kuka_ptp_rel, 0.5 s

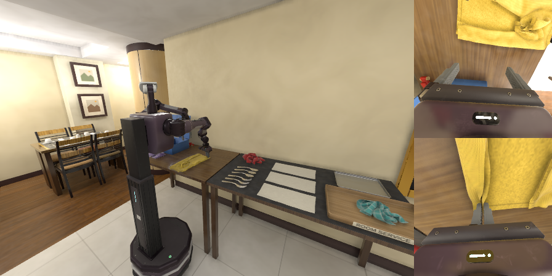R joints 89 4 -127 55 -52 9 -25, 634 -81 20, 20 -3 -98, 13 99 0, 4. L joints 119 21 -125 86 -68 28 63, 547 127 221, 0 0 -100, -100 -1 0, 110. Torso joints 750. Base. Camera -664 -966 656, 80 55 -26, 56 -83 -3

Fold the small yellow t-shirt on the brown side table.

R: PTP_REL {A1 2.74, A2 -2.25, A3 -0.93, A4 1.01, A5 -2.31, A6 -0.26, A7 -2.11}
R: GRIP(5.4)
L: PTP_REL {A1 0.02, A2 0.03, A3 0.01, A4 0.05, A5 0.00, A6 -0.01, A7 0.02}
